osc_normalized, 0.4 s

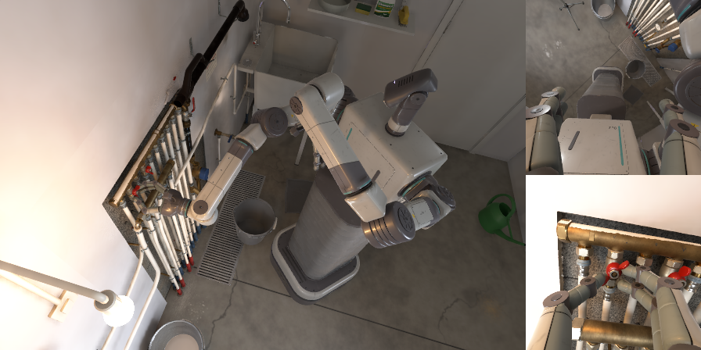R 839 -257 1236, 71 -70 0, -69 -69 21, 19, tips 0 -20 145, 12 20 146, -12 13 144. L 335 -62 1436, 0 0 -100, 0 -100 0, 126, tips 0 75 145, 12 -74 147, -12 -74 147. Camera 833 389 2225, -34 -44 -83, -87 49 9

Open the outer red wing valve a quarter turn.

[-0.006, -0.009, 0.007, -0.532, 0.518, 0.002, 0.95, 0.000, -0.020, 0.007, 0.000, 0.015, 0.003, 0.000, 0.012, 0.003, 0.000, 0.000, 0.000, 0.000, 0.000, 0.000, -1.00, 0.000, 0.000, 0.000, 0.000, 0.000, 0.000, 0.000, 0.000, 0.000]
